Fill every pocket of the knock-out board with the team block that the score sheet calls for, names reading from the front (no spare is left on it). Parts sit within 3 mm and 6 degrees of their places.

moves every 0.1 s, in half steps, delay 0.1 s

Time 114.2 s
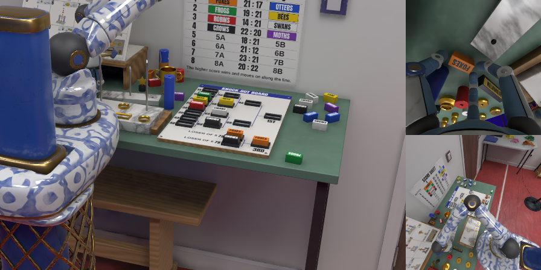C525 R414684720499600500501500400045t500440646i513508647m487508646e472585674

Rt500512500m504497499
Rt500510500i496497499m504497499
Rt500511499
Rm504496499
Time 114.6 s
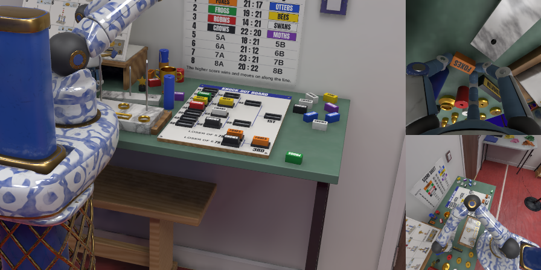C525 R414684720499600500501500400033t500451647i509507646m491507646e472585674

Ri497495498m503495498
hold
Ri498495498
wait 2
R500486500
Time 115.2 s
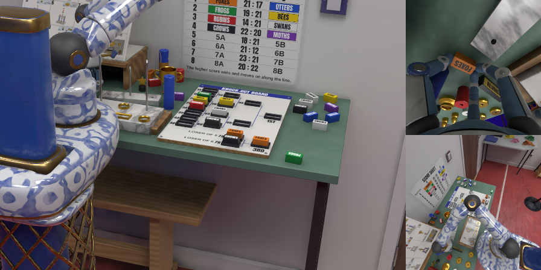C525 R414684720499600500501500400032t500451647i509507646m491507646e472585674

R500468500
R500446500
R503426501
R509416501500504500500
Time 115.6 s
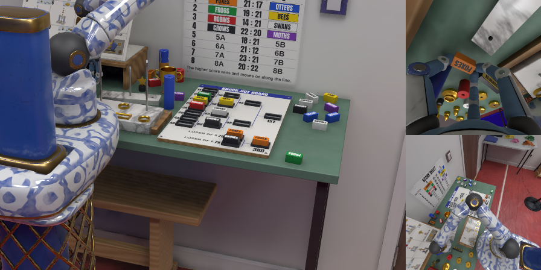C525 R414673720499600501500501400032t500451647i509507646m491507646e472580670

R519416503498510501500
R544420508498526501500
R572426511498544501500
R599450515500558500500
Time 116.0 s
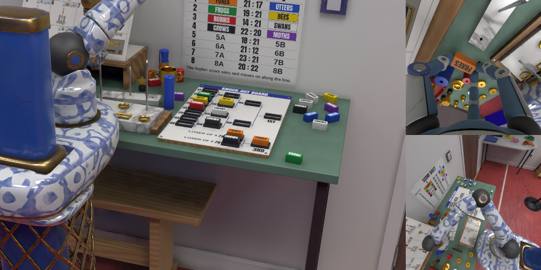C525 R421658722498600501487501401032t500451647i509507646m491507646e474573664

R614478518499564498500
R620494522497568499500
R621498521498570501500
R624500522499570498500
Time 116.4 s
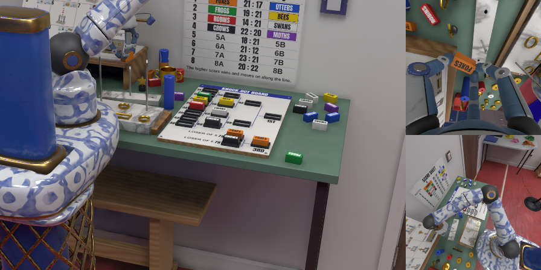C525 R445653726498600500442499419032t500451647i509507646m491507646e478570654

R625500524499568498500
R624500526501568497500
R626504526501568497500
R626518527499570498500
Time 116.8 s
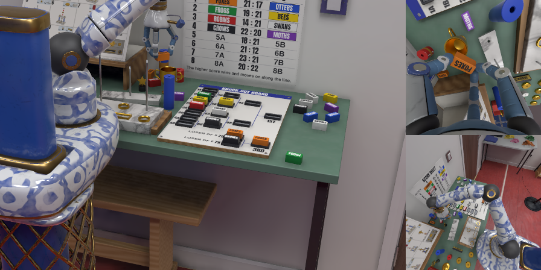C525 R472653731498600500409499458032t500451647i509507646m491507646e482573651

R627536529499570498500
R624558528501566497500e513556536
R616574523501560497500e512566538
R588580518501546497500e510566535
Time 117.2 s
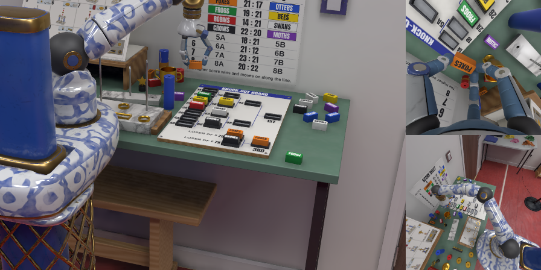C525 R503665738497600500401497513032t500451647i509507646m491507646e486587659

R557578513500530496500
R529556507500514496500
R509534505501504497500
R499516503
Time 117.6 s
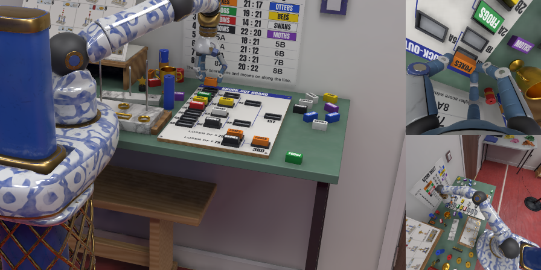C525 R511677739498600500404498527032t500451647i509507646m491507646e487597664

hold
hold
hold
R500502500502500499500
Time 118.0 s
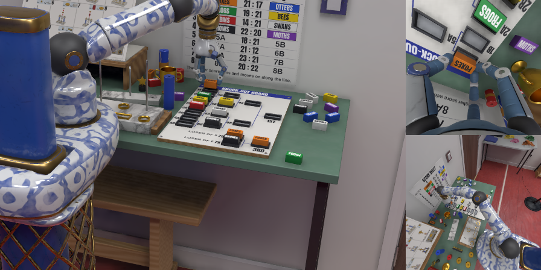C525 R510678740499600500404499527032t500451647i509507646m491507646e487597664

hold
R500504500501502497500
R500508500
R500510500500500500500
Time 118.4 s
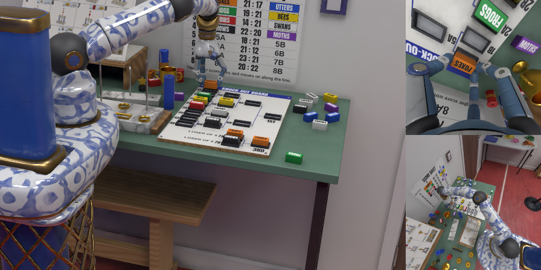C525 R510679740500600501404500528032t500451647i509507646m491507646e487596663

R500510500
R500512500
R500512500
R500510500
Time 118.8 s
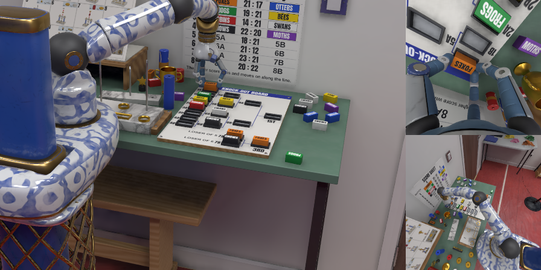C525 R510682740500600501404500527032t500452647i509507646m491507646e488598664

R500504500
hold
hold
Rt500490500i503502500m497502500
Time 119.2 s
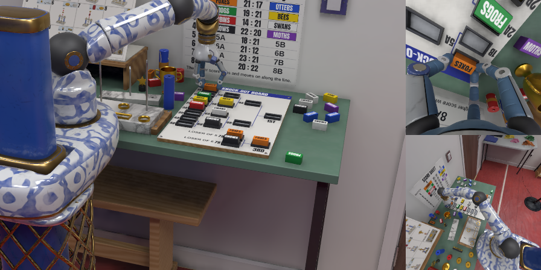C525 R510682740500600501404500527031t500452647i509507646m492507646e488598664

hold
Rt500490500
Rt500491499i503502500m496502500
Rt500497500i502500500m498500500
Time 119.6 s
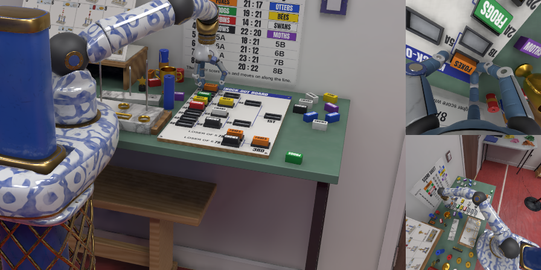C525 R510682740500600501404500527044t500440647i512509646m489509646e488598664

hold
Ri501499501m499499501
Rt500501500
Rt500501500i500499501
Ri500499500m500499500
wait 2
R498486501t500509500i516509500m484509500
R493468503500498500500t500515500
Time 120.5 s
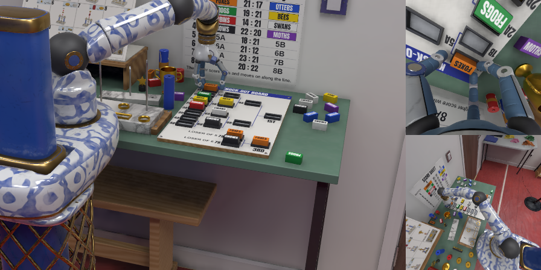C525 R510682740500600501404500527045t500440647i513508647m486508647e488598664

R480442515500494500500t500514500
R467424529502488499500t500512500m494503500
R443416550503478497500t500512500
R420414568503468497500t500501500i499499500m501499500
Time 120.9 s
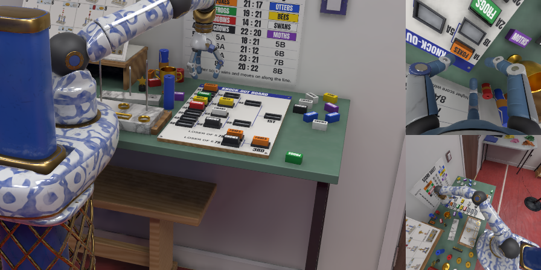C525 R505669744501600502402500521057t500457647i529517647m471517647e483591666

R407416582505462496500t500503499i494496498m506496498
R405424583505462496500t500504500i500500499m500501500
R408450582505462496500t500505500i502501500m498501500
R417482576505464496500t500504500
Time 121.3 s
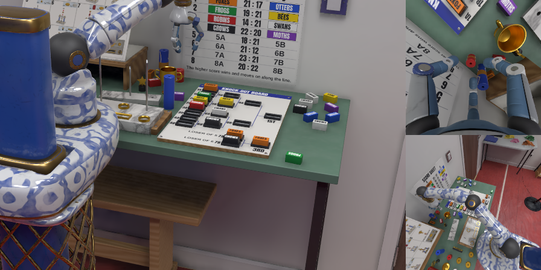C525 R485651761503600506400503493049t500463646i526515646m474515646e470590679

R438516559506472498500i498499499m502498499
R459536537504482498500t500502500i501500500m499500500
R482534518
R494524507502498499500
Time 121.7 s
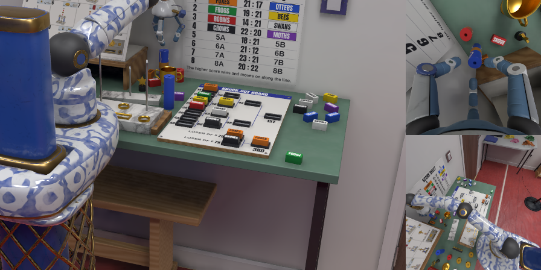C525 R474654772503600508403505476049t500466646i527516646m473515646e463594685

hold
R504502498
hold
hold
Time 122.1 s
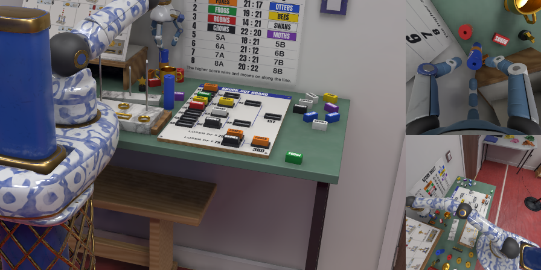C525 R473657772503600509403505475051t500467646i529516646m471516646e463596685

R501508497
R501516497
R500524500e502502499
R500528500
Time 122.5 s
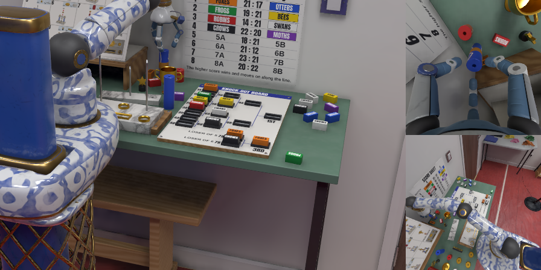C525 R473660772503600509403505475051t500467646i529516646m471516646e464596685

R500530500
R502530499
R500522500
R500512500
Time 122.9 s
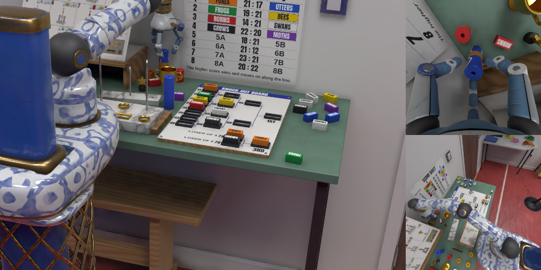C525 R473666772503600509403505475051t500467646i529516646m471516646e465598685

R499506498
hold
hold
hold
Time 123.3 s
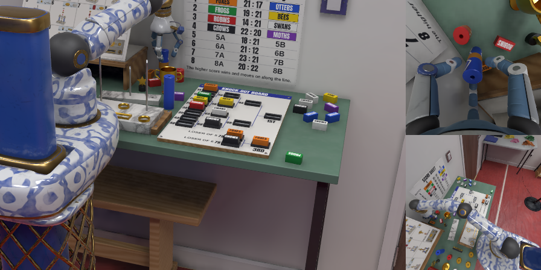C525 R473668772503600509403505475051t500467646i529516646m471516646e465598685

Rt500504502i497499501m503499501
hold
hold
Rt500506500i497498501m503498501
Rt500506500i497498501m503498501
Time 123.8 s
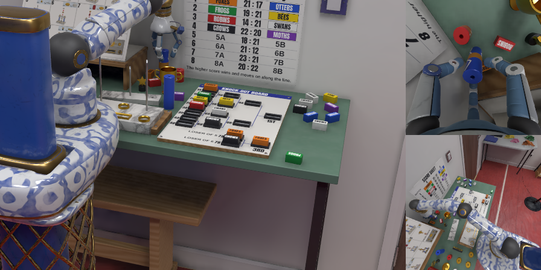C525 R473668772503600509403505475044t500471648i526515647m474515647e465598685

Rt500507500i497498501m503498501
Rt500507499i497498501m503498501
Rt500508498i496498500m504498500
Rt500507498i496498499m505497499
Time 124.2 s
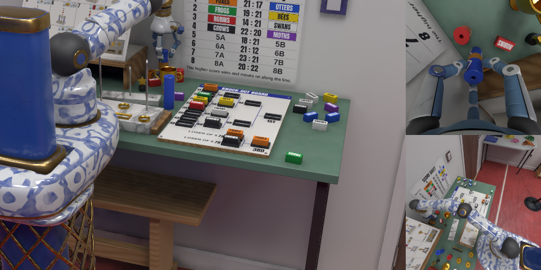C525 R473668772503600509403505475033t500480648i523513648m477513649e465598685

Rt500508498i495497499m506497499
Rt500508498
Rt500508498
R500498500t500508498i495497499
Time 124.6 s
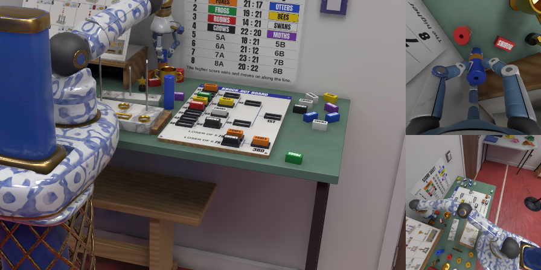C525 R473668772503600509403505475029t500484647i523513649m478513649e465598685

R500494500t500508497
R500486500t500506496
R500474500
R500464500
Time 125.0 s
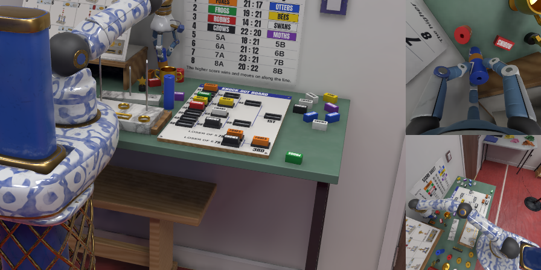C525 R473666772503600509403505475028t500487646i524514650m478513649e465598685

R500458500
R500458500
R501460497
R506466493
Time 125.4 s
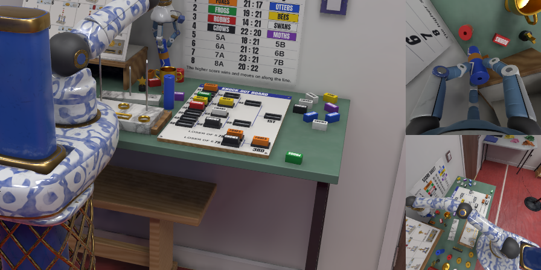C525 R473656772503600509403505475028t500487645i524514650m478513649e463594685

R519476483
R530488472499500503500
R536496466
R537498465499500503500
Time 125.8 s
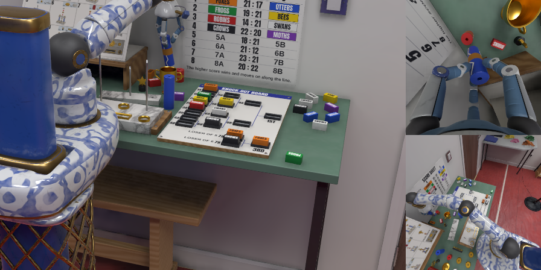C525 R479653767502600509403504475028t500487645i524514650m478513649e468591680

R537498465499500503500
R539500464499500503500
R539500464499500503500
R539498464499500503500
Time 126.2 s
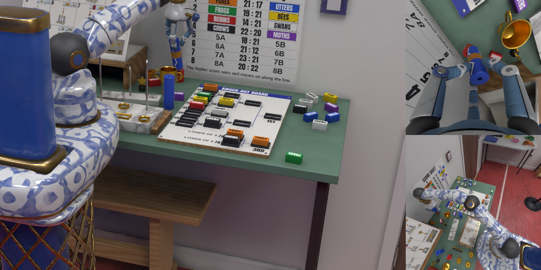C525 R487653760500600509403503475028t500487645i524514650m478513649e475589673

R536498466499500503500
R533504469
R524514479497500503500
R513524490e506508498
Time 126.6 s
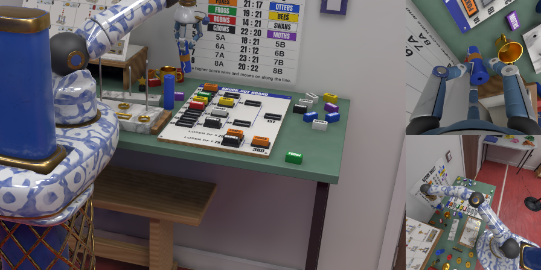C525 R494654754499600508403501475028t500487645i524514650m478513649e479588669

R506532498e503508501
R502534499
R500536500
R500534500
